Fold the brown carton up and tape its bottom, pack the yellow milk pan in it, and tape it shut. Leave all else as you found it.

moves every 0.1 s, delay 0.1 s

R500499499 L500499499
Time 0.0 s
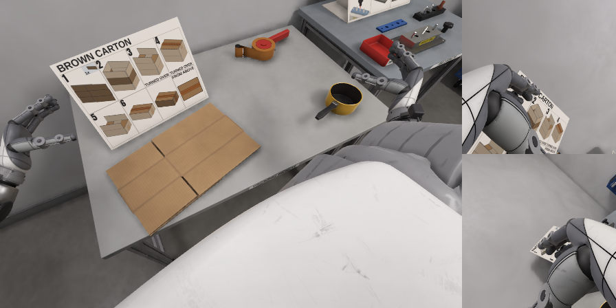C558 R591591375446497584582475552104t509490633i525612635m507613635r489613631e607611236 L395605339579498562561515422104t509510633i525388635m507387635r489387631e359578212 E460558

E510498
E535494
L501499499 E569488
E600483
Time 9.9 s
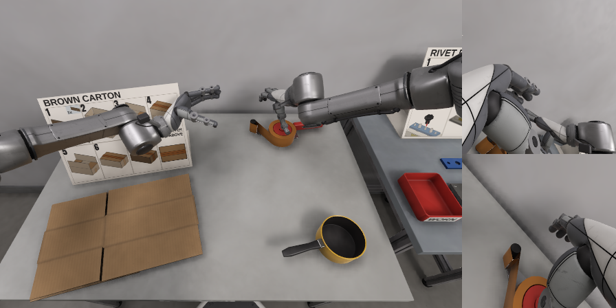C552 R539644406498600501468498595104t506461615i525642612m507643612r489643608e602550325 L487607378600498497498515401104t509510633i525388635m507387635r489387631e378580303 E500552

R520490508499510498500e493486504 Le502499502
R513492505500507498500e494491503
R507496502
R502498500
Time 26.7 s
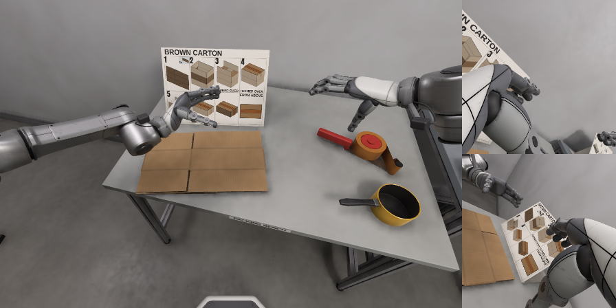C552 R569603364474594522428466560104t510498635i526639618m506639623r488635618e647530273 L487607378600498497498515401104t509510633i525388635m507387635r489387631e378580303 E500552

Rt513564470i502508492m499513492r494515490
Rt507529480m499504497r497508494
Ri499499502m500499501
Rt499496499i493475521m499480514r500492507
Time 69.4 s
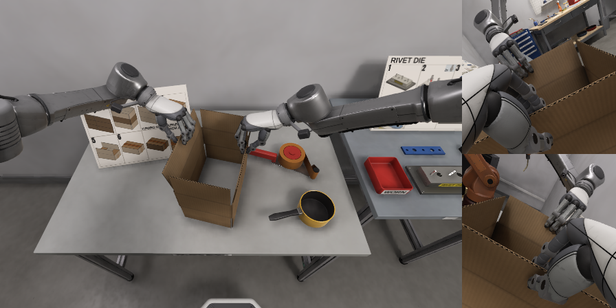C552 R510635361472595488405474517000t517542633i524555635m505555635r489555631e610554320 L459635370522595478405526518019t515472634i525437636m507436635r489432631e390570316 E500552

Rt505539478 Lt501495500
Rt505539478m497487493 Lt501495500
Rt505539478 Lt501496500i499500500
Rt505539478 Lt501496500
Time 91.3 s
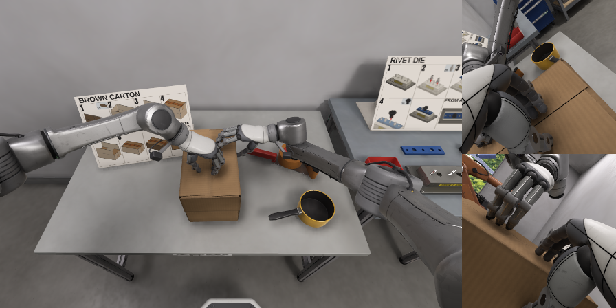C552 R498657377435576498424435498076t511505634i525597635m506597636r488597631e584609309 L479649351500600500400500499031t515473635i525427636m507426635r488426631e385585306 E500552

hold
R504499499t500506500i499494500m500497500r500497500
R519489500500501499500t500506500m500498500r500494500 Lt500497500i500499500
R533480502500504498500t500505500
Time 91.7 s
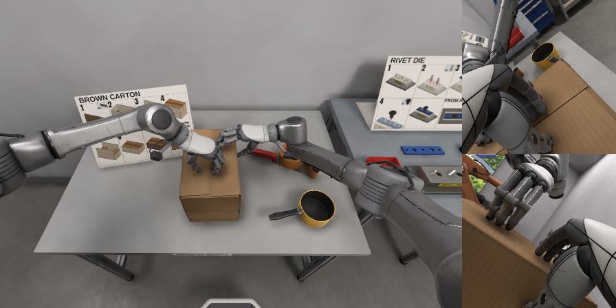C552 R498657377435576498424435498074t511506634i525596636m506597636r488597631e585608309 L480649351500600500400500499031t515474634i525427636m507426635r488426631e385585306 E500552

R534479503499510497500t500505500i500495500m500497500r500494500
R526484503498515497500t500507500i500495500m500495500r500495500
R520488503499518497500t500500499i501497500m500497500r500497500 Lt500497500
R518489504499519496500t500501500i500496500m500496500r500496500
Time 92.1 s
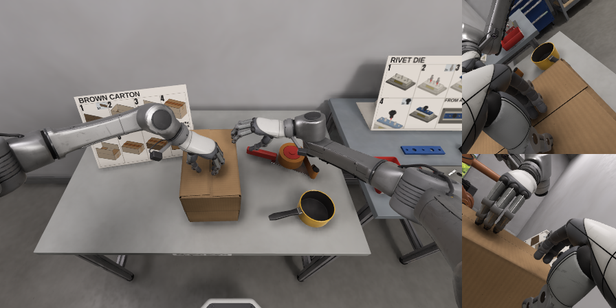C552 R511649379440579507422439512059t513515635i524588635m506592635r489588631e600605304 L479649350500600500400500499031t515473634i525426635m507426635r488426631e385585306 E500552

R518489503498519496500t500502500i500497500m500495500
R518490504499519496500m500495500
R517492504499519496500t500507499i500496499m500498499 Li500501499
R516494505498519497500t502523496i499487498m500494499
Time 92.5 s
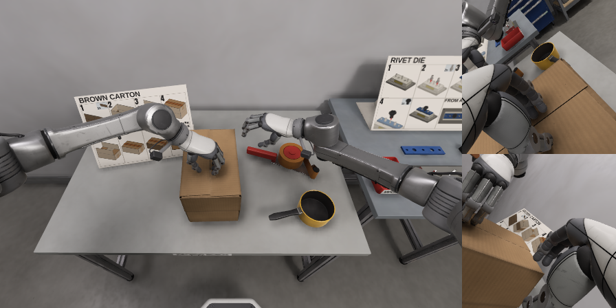C552 R519646382449583522424445535053t513516634i525585635m506587636r489585631e613602297 L479649351500600500400500499031t515473634i525426636m507426635r488426631e385585306 E500552

R514496505497518497500t500500499i500501500m500498500
R512498506496518496500t499494501 Li500501500
R511501507495518496500
R510503507495518496500m500501500
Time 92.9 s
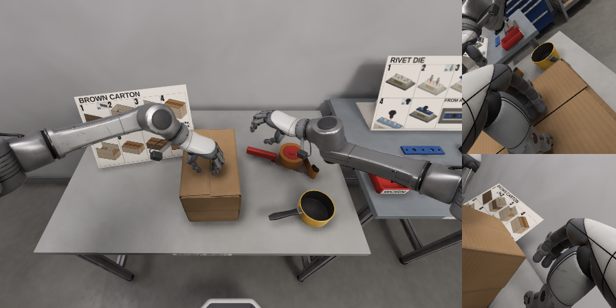C552 R525645385460587529434451557048t514520634i524584635m506584635r489585631e620594296 L479649351500600500400500499031t515473634i525426635m507426635r488426631e385585306 E500552

R508505507495518497500 Li500501501
R508507507494518497500 Lt501497500
R507511508493517496500
R506512509492517496500e483473527
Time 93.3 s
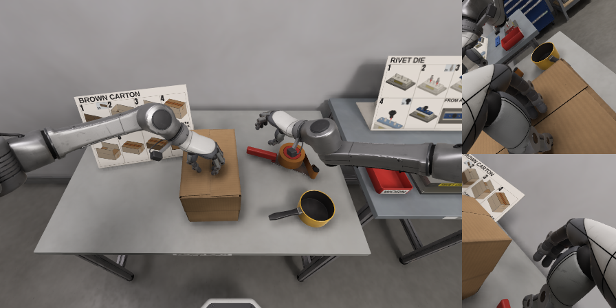C552 R530648388472591530450459577051t513517634i525585635m506585635r489585631e621581304 L479649351500600500400500499030t515473634i525426636m507426635r488426631e385585306 E500552

R505514509492518497500e480479525
R504515509492518497500
R503515508492517496500
R504515509491517496500 Lt501497499
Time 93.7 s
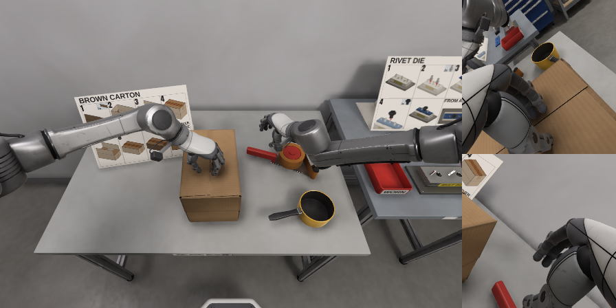C552 R533655392482595525471471591051t513517634i525585635m506585635r489585631e615573313 L479649351500600500400500499030t515473634i525426636m507426635r488426631e385585306 E500552

R503515509491518497500
R503515509492518497500
R503515509492518497500 Li499500499
R504515510492517497500e471500516
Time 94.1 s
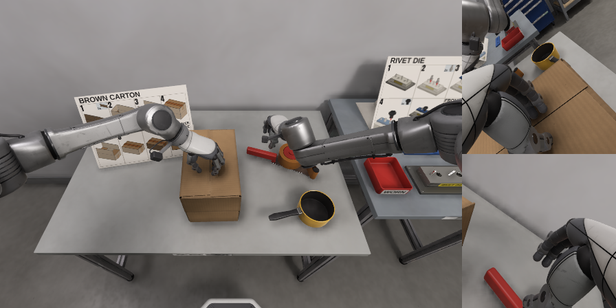C552 R535661396490598517492482598051t513517634i525585635m506585635r489585631e606572319 L480649350500600500400500499030t515472634i525427636m507426635r488426631e385586306 E500552

R503515510492517497500
R503515510492518497500
R503515509491518497500 Lt500497500m500501500
R503513508492516498500 Lt500493499i500503500m500502500
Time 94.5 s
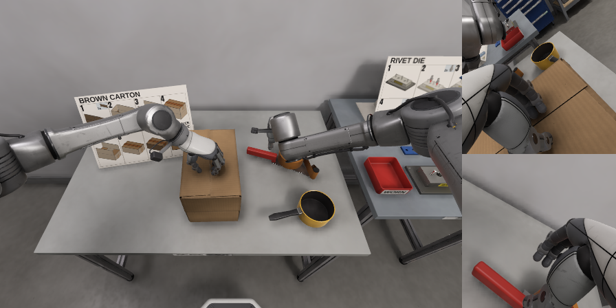C552 R538668400497600507517493598051t513517634i525585635m506585635r489585631e596572324 L480649350500600500400500499029t515472634i524426635m507426635r488426631e385586306 E500552

R500508504496509498500 Lt501488497i500505499m500503499
R499502501499503499500 Lt501488497i500506499m500503499
Lt500492498i500504499
R500499499 Lt499500500i500501500m500500501
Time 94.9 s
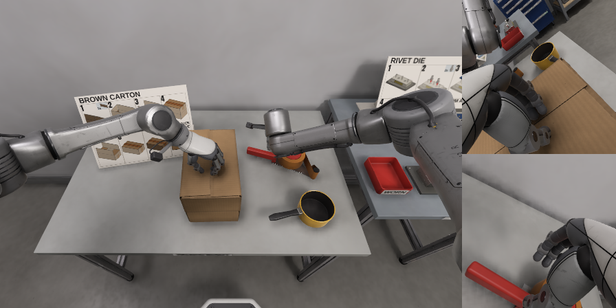C552 R539671402500600500531500595051t513517634i525585635m506585635r489585631e589574326 L480649350500600500400500499017t517462632i524430634m507429634r488426631e385586306 E500552

Lt499504502i500499501m500498501
Rt500501500 Lt498506502i501498501
R500513498t501504500i500496500m500496500r500496500
R500534496t500506499i500498500m500499500r500494500e486523496 Lt498507502i501497501
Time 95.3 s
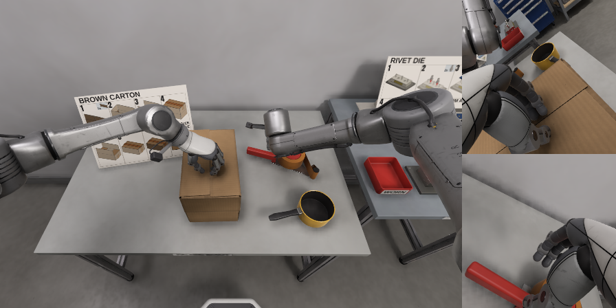C552 R538672402500600500531500595051t513517634i525585635m506585635r489585631e588574326 L480649350501600500400501499017t517463632i524431634m507429634r488426631e385586306 E500552

R499542495t501518497i500491499m500495499 Lm500498501
R499533497t500502500i500499500m500498500r500499500 Li500496501
R500526498t500500501i500496500m500496500r500497500 Lt499507501
R501523498t499496501i500501501m500499501
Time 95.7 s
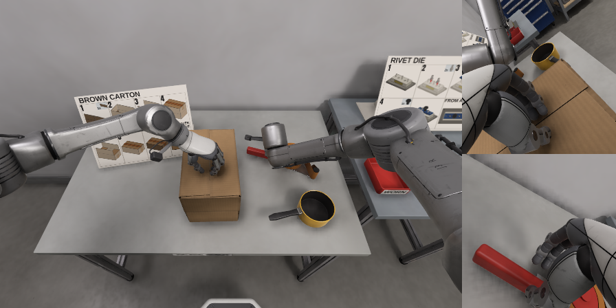C552 R538687401500600500531500595036t515527633i525579635m506580635r489580631e583584324 L480649350501600500400501499018t516464633i524431634m507429635r488426631e385586306 E500552

R500516498t500507499i500496500m500499500
R501507499t500500499i500499500m500499500
Rt500502500i500498500
Rt499497501i500501500m501500500
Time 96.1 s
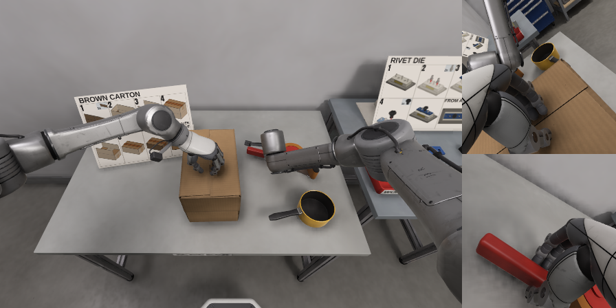C552 R538693401500600500531500595034t515528633i525577635m506579635r489577631e580590322 L480649350501600500400501499021t516466633i524430634m507429635r488426631e385586306 E500552

Rt500502501i500497500m500497500r500497500
Rt501503500i500495500m500495500r500495500
Rt501505500
Rt501505500i500495500m500495500r500495500
Ri500495500m500495500r500496500
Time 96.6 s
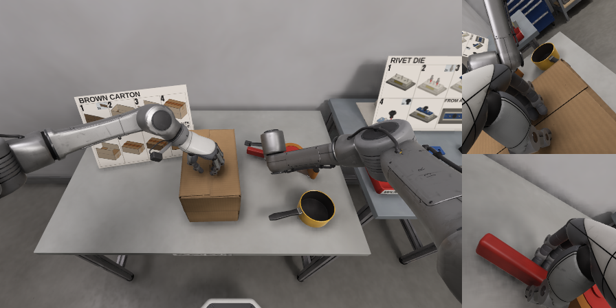C552 R538693401500600500531500595026t515531634i525572635m506574635r489572631e580590322 L480649350501600500400501499021t516466633i524430634m507429635r488426631e385586306 E500552

Rt501503500i500495500m500495500r500495500
Rt501504500i500495500m500495500r500495500
Rt500499500i500500499m500495500r500501500
Rt500502500i500498500m500500499r500499500
Rt502520494i499489497m500496498r500497499
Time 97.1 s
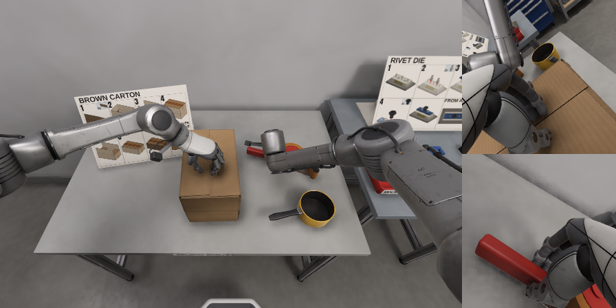C552 R538692401500600500531500595019t515532635i525568636m506568636r489568632e580590322 L480649350501600500400501499021t516466633i524430634m507429635r488426631e385586306 E500552

Rt504537484i498480493m500491496r500495498
Rt506545477i497475489m499487495r500493498
Rt506543477
Rt506543477i495474488m499487494
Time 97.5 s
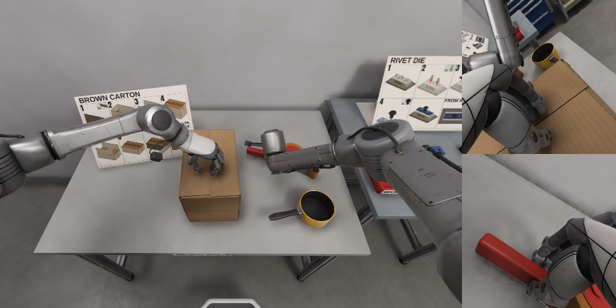C552 R538693401500600500531500595016t516535634i528566635m506567635r489568631e580590322 L480649350501600500400501499021t516466633i524430634m507429635r488426631e385586306 E500552

R500499499500499500500t506544477i493475489m500487495
R501498499t506543477r500492497
Rt506543477i502472488r500495498
Rt505543477r500496499
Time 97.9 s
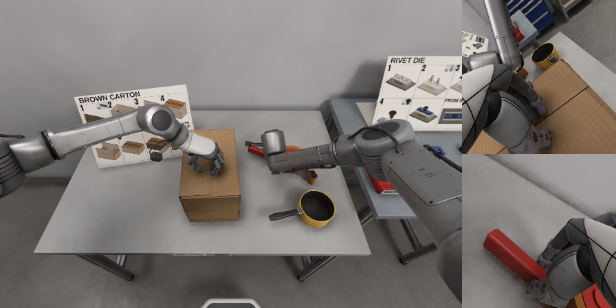C552 R538693400500600500530500595015t516535634i518567635m506566635r488564630e581590322 L480649350501600500400501499021t516466633i524430634m507429635r488426631e385586306 E500552

Rt505543477
Rt505543477i497473488
R501497499500500501500t505543477i496474488r500493498
R504487498502500506500t505543477
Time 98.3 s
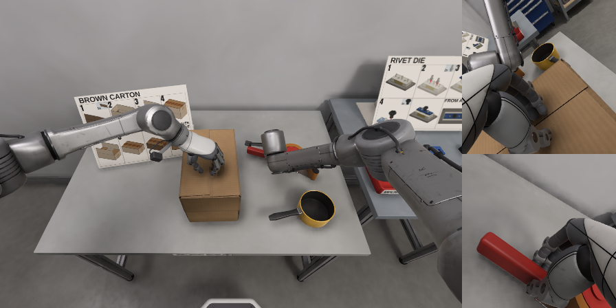C552 R538692400500600500531500595016t516535634i525567636m507567635r488567631e581590322 L480649350501600500400501499021t516466633i524430634m507429635r488426631e385586306 E500552

R508477497504500512500t505543477e533487495
R513471495505500516500t505542478i499473488m499487494e543486491
R515469494506500518500t505542478i500472488e546489485
R516469494506500518500t505542478
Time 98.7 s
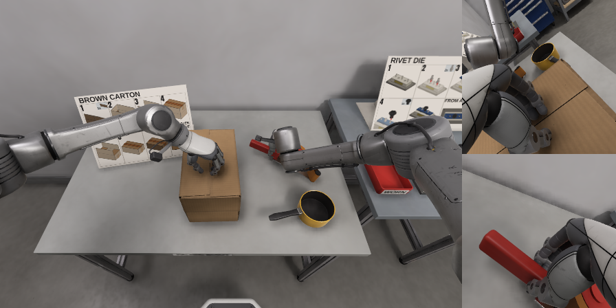C552 R541683399483598506530500595015t516536634i526567636m507567635r488567632e593585320 L480649350501600500400501499021t516467633i524430634m507429635r488426631e385586306 E500552

R518469494506500518500t505542478i496473488r500491497
R519470493506500518500t504542478i502471487
R521471493506500518500t504542478r501494498
R523474492506500518500t504542478i494474489r500491497
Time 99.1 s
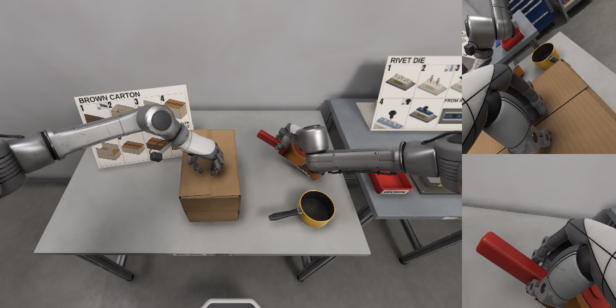C552 R547670398459590513531500595015t516536634i525567636m507567636r488567632e612583311 L480649350501600500400501499021t516467633i524430634m507429635r488426631e385586306 E500552

R524476491506500518500t504542478i498472487
R526477491506500518500t504542478
R527479490506500518500t504542478
R528481489506500518500t504542478i500471487
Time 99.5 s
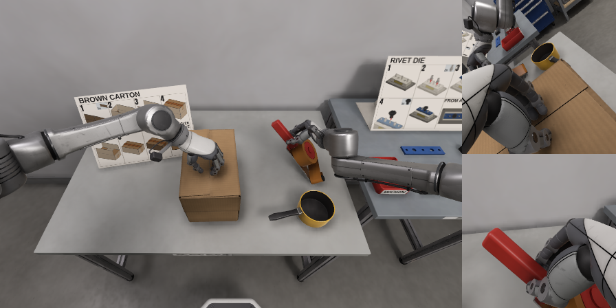C552 R556660395437575519530501595015t516536634i520568636m506567635r488565632e625588296 L479649350501600500400501499021t516467633i524430634m507429635r488426631e385586306 E500552

R529482490507500518500t504542478
R530484490507500518500t504542478
R531487489506501517500t503542478i497472488
R531490489506501517500t503542478i496473488
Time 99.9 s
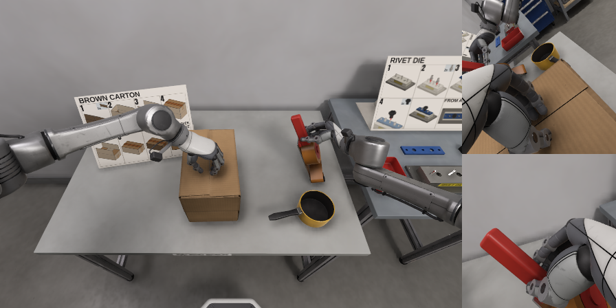C552 R568653391420555525530501595016t516535634i525567636m507567635r488566632e630599278 L479649350501600500400501499021t516467633i524430634m507429635r488426631e385586306 E500552

R532492489507500518500t503542478
R532493488507500518500t503542478i503470486
R532491488506501517500t503542478e491519484
R531487489506501517500t503542478r501496499
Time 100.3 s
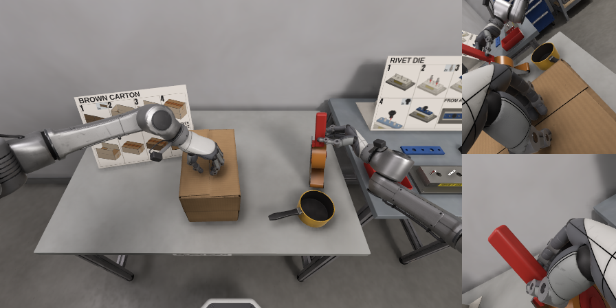C552 R581649387409531529530500595016t516535634i521568636m506566635r488563631e629609266 L479649350501600500400501499021t516467633i524430634m507429635r488426631e384586306 E500552

R530480489506500517500t503543478i499472488
R530469489506500517500t503543478i498473488r500494498
R527463490505500515500t503543478i497474489
R516475494503500509500t503544477i494478490r500492497
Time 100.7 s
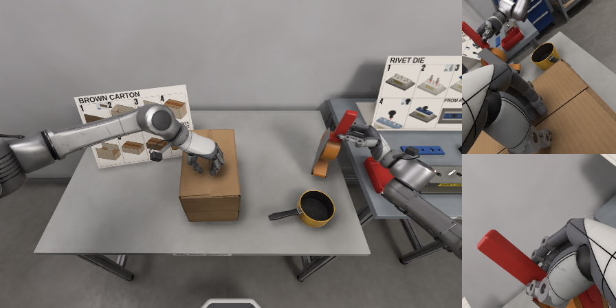C552 R594638383405506531531500595015t516534634i530564635m507566635r489566632e628612261 L479649350501600500400501499021t516467633i524430634m507429635r488426631e384586306 E500552

Rt503545477i492482492
R498497500t503544477i493480491
Rt503544477i495477490m499489495
R494496501t503544477i496475489
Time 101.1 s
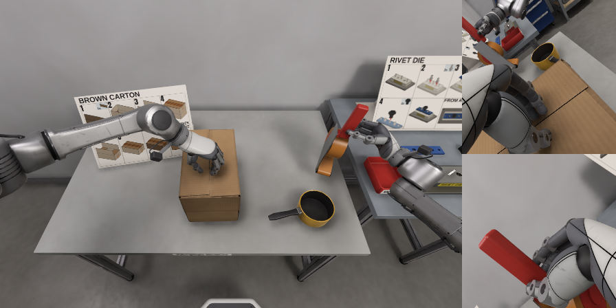C552 R597634382405501531531500595016t516534634i526566635m507566635r489565631e630610260 L479649351500600500400500499022t516467633i524430634m507429635r488426631e384586306 E500552

R477491511501497501500t503544478
R460485522501494501500t503544477r500494498
R451482527501493500500t503544477i495476489
R451482527500494499500t503544478
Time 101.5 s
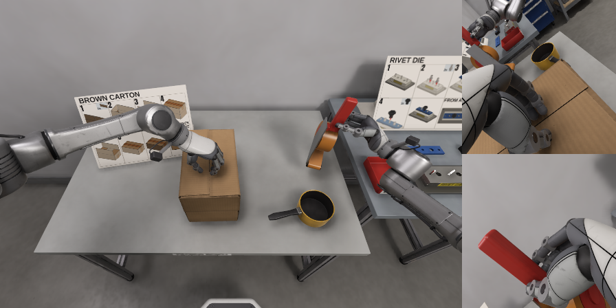C552 R586630388403499525525500597016t516534634i527566635m506566635r489565632e628610265 L479649351500600500400500499022t516467633i524430634m507429635r488426631e384586306 E500552

R451482526500494499500t503544478i496475489
R451481526501493500500t503543478i501472488
R452481526501493500500t503543478i503470487r500497499
R452482527500494499500t503543478i504470486
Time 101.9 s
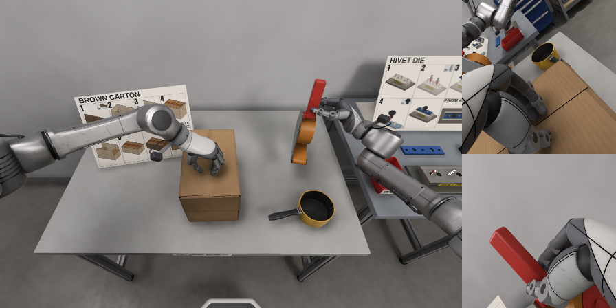C552 R566623399401499515515499599016t516535634i518568635m505565634r489561630e622608280 L479649350500600500400500499022t516467633i524430634m507429635r488426631e385586306 E500552

R452482526500494499500t502543478i502471487
R452481526500494500500t502543478i499472488
R452481526500494500500t502544478i498474489r500494498e466490540
R452482526501494499500t502543478i496476490
